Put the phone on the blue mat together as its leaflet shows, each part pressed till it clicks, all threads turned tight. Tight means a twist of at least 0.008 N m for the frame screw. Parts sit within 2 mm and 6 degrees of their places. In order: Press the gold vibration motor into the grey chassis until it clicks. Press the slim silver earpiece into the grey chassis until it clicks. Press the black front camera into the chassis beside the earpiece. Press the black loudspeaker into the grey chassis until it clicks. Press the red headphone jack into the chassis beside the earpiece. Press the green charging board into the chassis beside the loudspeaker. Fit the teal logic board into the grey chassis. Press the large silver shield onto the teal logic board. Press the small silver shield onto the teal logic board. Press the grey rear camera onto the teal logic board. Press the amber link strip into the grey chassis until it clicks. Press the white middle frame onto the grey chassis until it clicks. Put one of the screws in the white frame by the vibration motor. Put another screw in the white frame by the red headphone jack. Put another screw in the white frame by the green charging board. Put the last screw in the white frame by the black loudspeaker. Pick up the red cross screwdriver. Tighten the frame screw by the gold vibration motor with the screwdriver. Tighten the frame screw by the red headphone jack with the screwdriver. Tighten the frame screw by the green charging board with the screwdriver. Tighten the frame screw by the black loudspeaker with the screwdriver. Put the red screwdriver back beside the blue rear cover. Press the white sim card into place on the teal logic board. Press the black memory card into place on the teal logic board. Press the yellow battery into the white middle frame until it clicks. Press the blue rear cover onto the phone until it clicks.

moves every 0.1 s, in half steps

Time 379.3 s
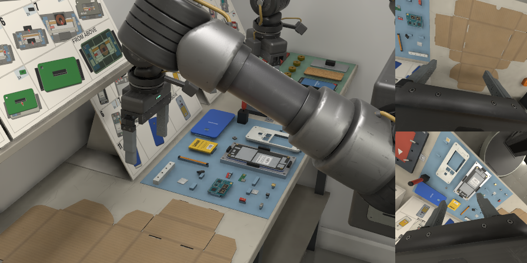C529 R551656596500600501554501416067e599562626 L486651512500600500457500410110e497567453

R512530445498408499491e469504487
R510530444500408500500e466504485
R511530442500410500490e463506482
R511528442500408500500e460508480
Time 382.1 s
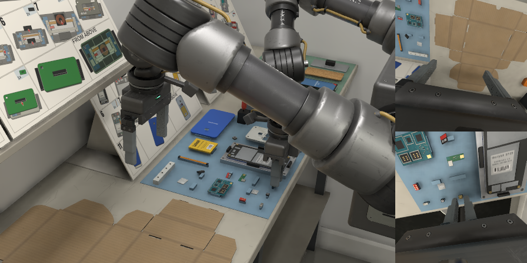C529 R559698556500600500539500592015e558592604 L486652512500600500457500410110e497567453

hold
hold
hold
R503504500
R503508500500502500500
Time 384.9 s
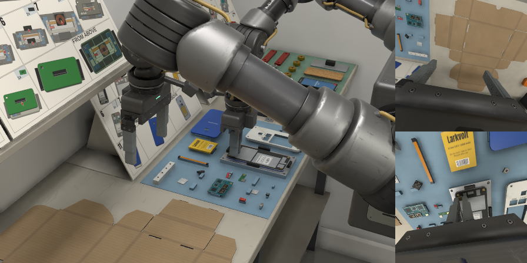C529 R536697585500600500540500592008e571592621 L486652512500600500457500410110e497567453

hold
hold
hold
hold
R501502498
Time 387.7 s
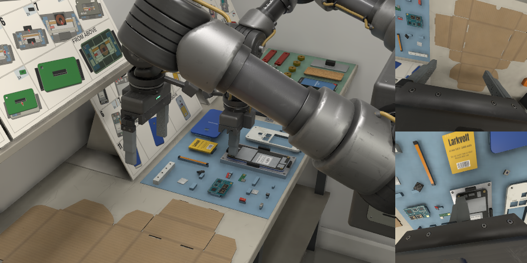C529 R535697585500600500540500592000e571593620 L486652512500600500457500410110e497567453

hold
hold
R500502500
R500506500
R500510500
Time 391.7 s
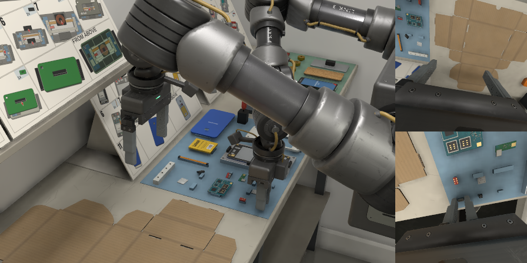C529 R549700536500600500540500592015e548597586 L486652512500600500457500410110e497567453

hold
hold
hold
R500480500
R499464504
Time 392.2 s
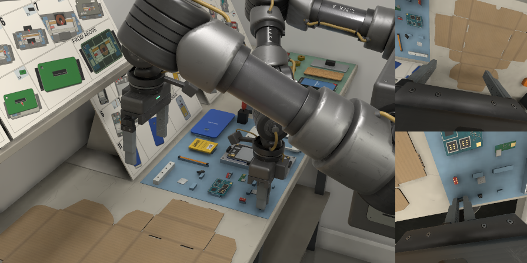C529 R549699536500600500540500592012e548596586 L486652512500600500457500410110e497567453

R494458536
R484462573
R477476603
R473492618
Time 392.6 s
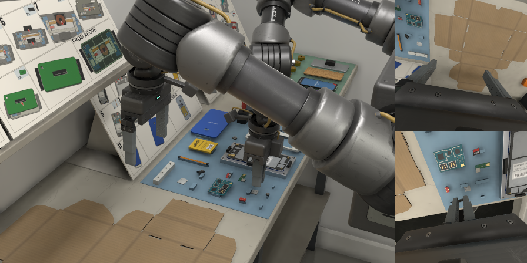C529 R546692548500600500540500592012e555589599 L486652512500600500457500410110e497567453

R471500624500502500500e563496590
R473500625e565494582
R473500625e564496573
R473502621e559500561
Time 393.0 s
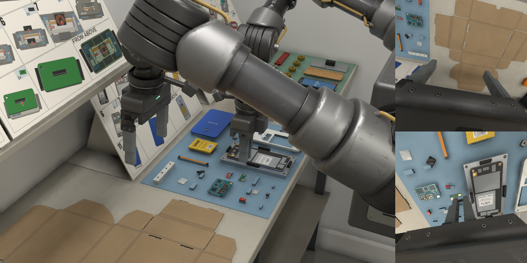C529 R540692574500600500540500592012e569589617 L486652512500600500457500410110e496567453

R475508606
R480518584
R489524548
R497526516
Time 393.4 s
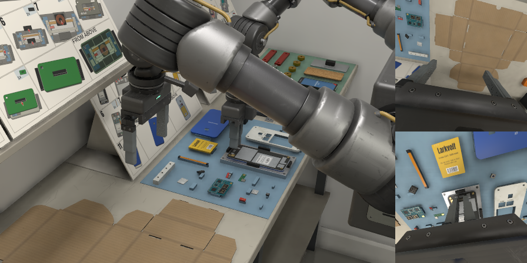C529 R536695592500600500540500591012e576591624 L486652512500600500457500410110e497567453

R500516500
hold
R500500500
hold
hold
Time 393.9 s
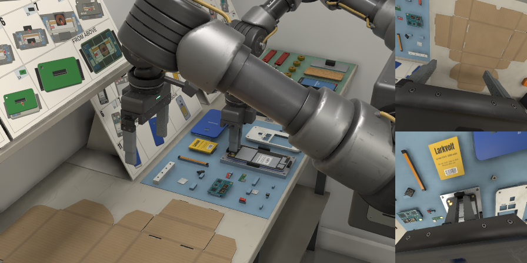C529 R536697592500600500540500591012e575593624 L486652512500600500457500410110e497567453

R501504498
R501506498
R503506500
hold
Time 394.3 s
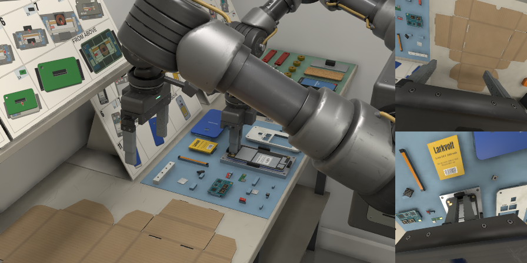C529 R536698592500600500540500591012e575594624 L486652512500600500457500410110e497567453

R500502500
R500500500500500500510
R500500500500500500507
hold
hold
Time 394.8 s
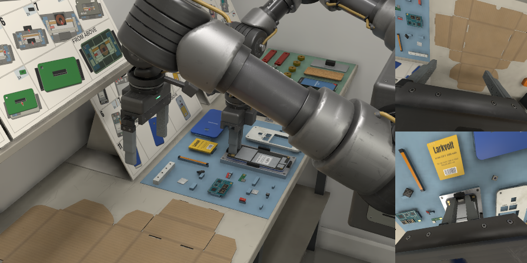C529 R536698592500600500540500591018e575594624 L486652512500600500457500410110e497567453

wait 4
R501496498
R501492498
R498492499
R497496500500498500500
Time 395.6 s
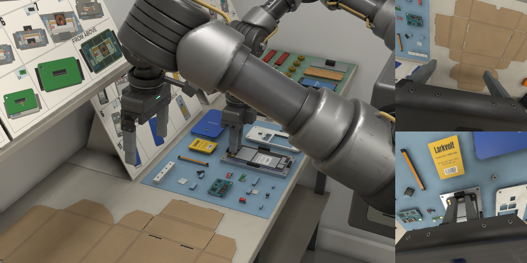C529 R536697592500600500540500591019e575593624 L486652512500600500457500410110e497567453

hold
hold
hold
R500500500500500500481
hold
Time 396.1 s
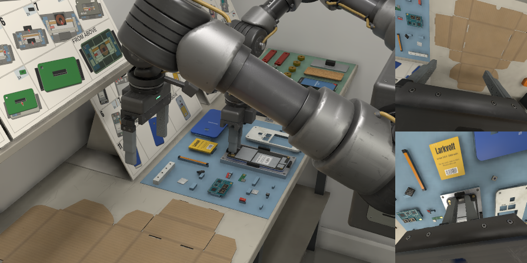C529 R536697592500600500540500592019e575593624 L486652512500600500457500410110e497567453

hold
hold
hold
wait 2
R501502498
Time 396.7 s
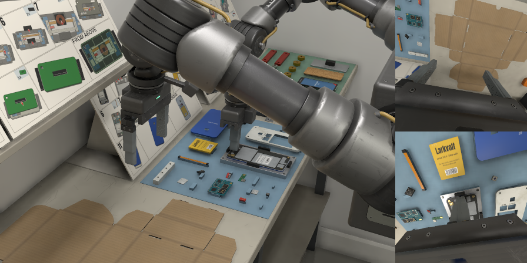C529 R536697592500600500540500592000e575593624 L486652512500600500457500410110e497567453

R500506500
R502508501
R502510501
R502514501
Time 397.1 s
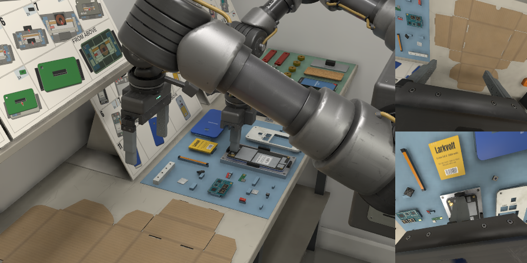C529 R536698592500600500540500592000e575594624 L486651512500600500457500410110e497567453

hold
R502514501
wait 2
R502494501
R504474495498500499510
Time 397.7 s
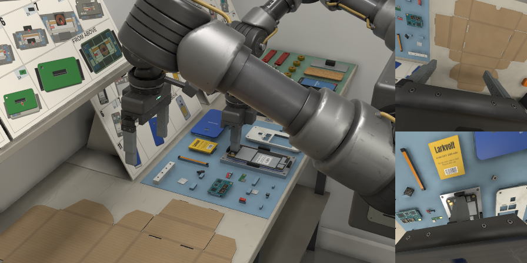C529 R536697592500600500540500592000e575594624 L486652512500600500457500410110e497568453

R516464459500500500507e496468489
R530468416500500500509e476470470
R541482384
R545492376500502500507
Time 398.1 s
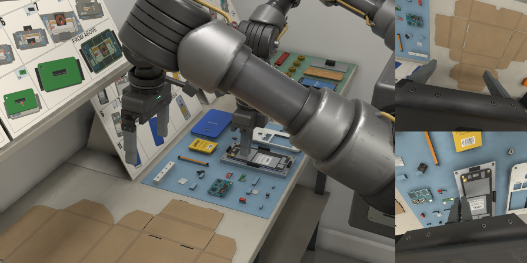C529 R543692574500600500540500592010e571589619 L486651512500600500457500410110e497567453

R546498375
R546504378500500500503
R540514391e433510411
R534522411
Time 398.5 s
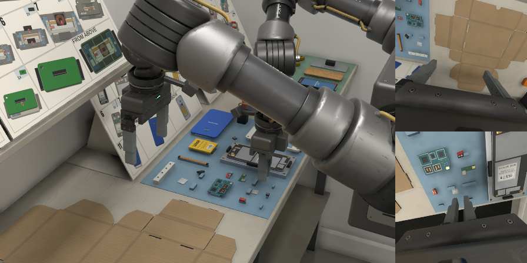C529 R551693551499600501540500592014e557590603 L486651512500600500457500410110e497567453

R520528447
R509530479498500499500
R500520500
R500508503
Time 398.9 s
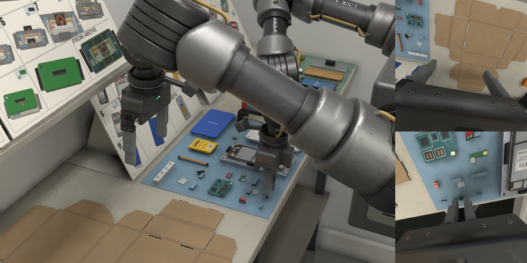C529 R553698546500600500540500592014e553595596 L486652512500600500457500410110e496567453

hold
hold
hold
hold
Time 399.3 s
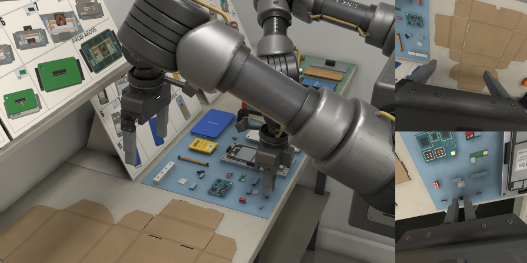C529 R553698546500600500540500592014e553595597 L486652512500600500457500410110e496567453

hold
R500504500500498500500
R500508500500494500500
R500510500
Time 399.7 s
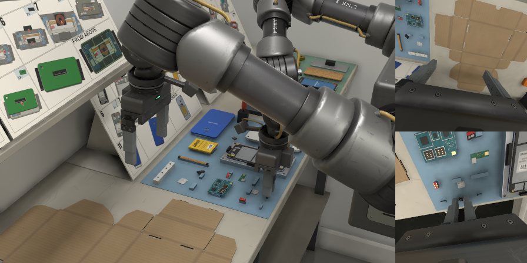C529 R553699546500600500538500593014e553596597 L486652512500600500457500410110e496567453

hold
R500504500
hold
R500502500
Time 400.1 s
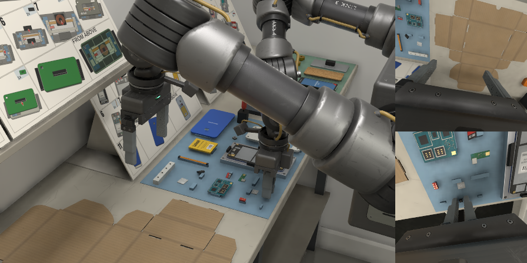C529 R553700546500600500538500593014e552597597 L486652512500600500457500410110e496567453

R500500500500500500486
hold
R500500500
hold
hold
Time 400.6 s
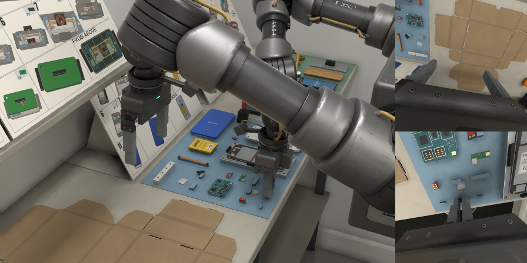C529 R553700546500600500538500593006e552597597 L486652512500600500457500410110e496567453

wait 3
R500482500
R498464506
R485458537
R470464571
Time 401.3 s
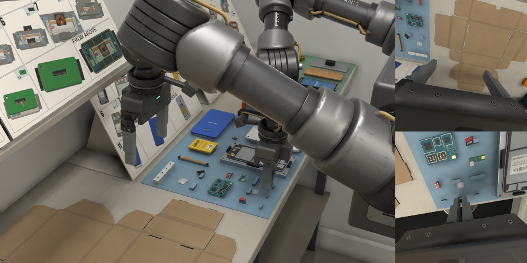C529 R552695549500600500537500593006e555592600 L486652512500600500457500410110e496567453

R456478601500502500500
R450492614e562488576
R449500619500502500500e558496565
R449500616500502500500e552498556
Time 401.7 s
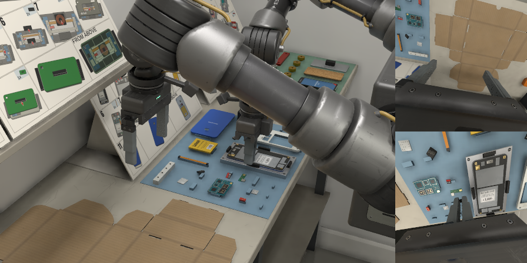C529 R542692571500600500539500592006e567589615 L486652512500600500457500410110e497567453

R457506602e538504539
R464514585502502501500
R478522549
R492526519
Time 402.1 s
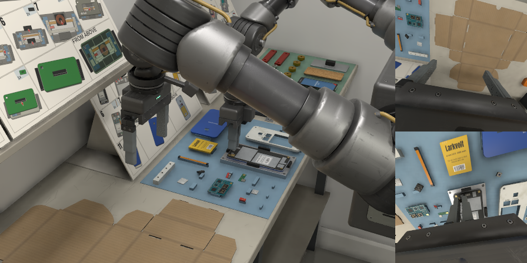C529 R535694588500600500540500592006e573591622 L486652512500600500457500410110e497567453

R499518502
hold
hold
hold
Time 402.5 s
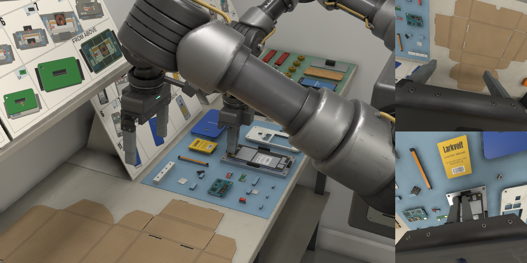C529 R534697589500600500540500592006e573593622 L486652512500600500457500410110e497567453

hold
R500502500
R502506501500502500500
R503506500
hold
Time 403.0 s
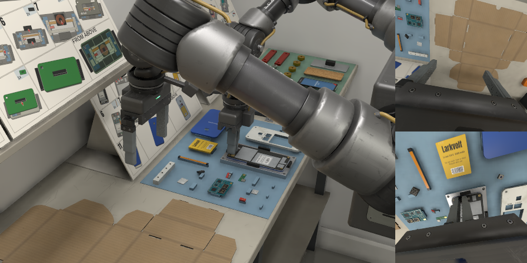C529 R535698589500600500541500591006e573593622 L486652512500600500457500410110e497567453

R500502500
R500502500500500500510
R500500500500500500508
hold
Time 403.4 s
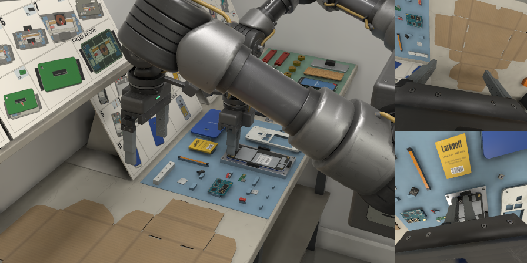C529 R535698589500600500541500591016e573593622 L486652512500600500457500410110e497567453

hold
hold
hold
R500496500
R501494498
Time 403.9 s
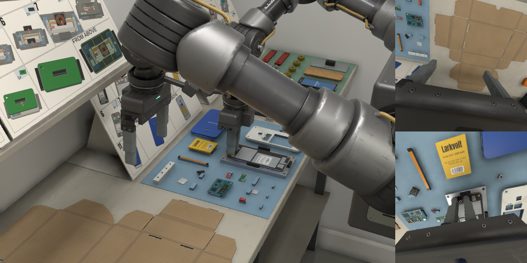C529 R534697589500600500541500591014e573593622 L486652512500600500457500410110e497567453

R501494498
R503498497500498500500
hold
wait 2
R498500499500500500486
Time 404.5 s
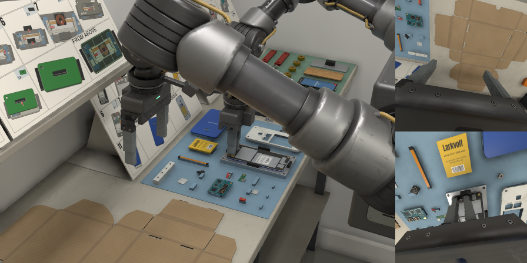C529 R535697588500600500540500592014e573593622 L486652512500600500457500410110e497567453

hold
hold
hold
hold
R502502501
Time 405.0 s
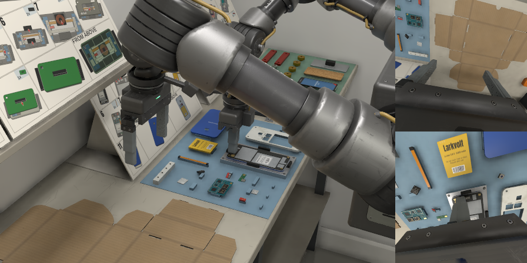C529 R535697588500600500540500592000e573593622 L486652512500600500457500410110e497567453

R502506501
R500508500
R500510500
R500512500
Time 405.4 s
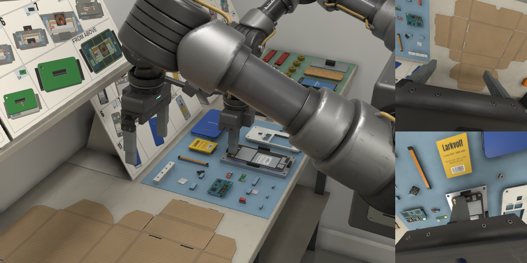C529 R535698588500600500540500592000e573593622 L486651512500600500457500410110e497567453

R500514500
hold
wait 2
R502496501
R498480499498504499510
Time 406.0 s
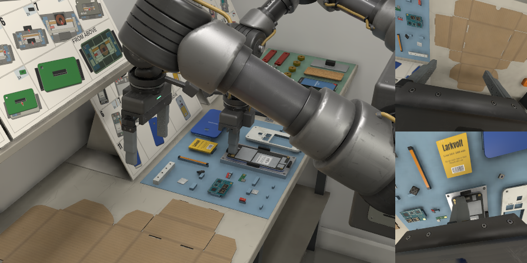C529 R535698588500600500540500592000e573593622 L486652512500600500457500410110e497568453

R480468484500524500507
R464466465500546500511
R451478452500562500500
R444492449500572500513e451506449
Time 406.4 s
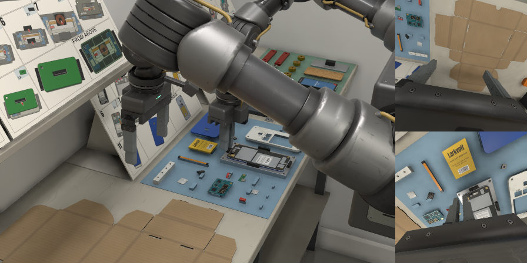C529 R529692583500600500564500577011e569592618 L486651512500600500457500410110e497567453

R441500446500574500500
R442502447500572500504
R452512455500564500500
R462522464500550500500
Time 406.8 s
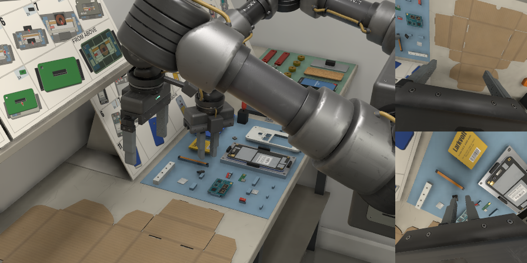C529 R517693572500600500593500537021e559595607 L486652512500600500457500410110e497567453

R478526479500528500500
R491526492
R500516500502502501500
hold
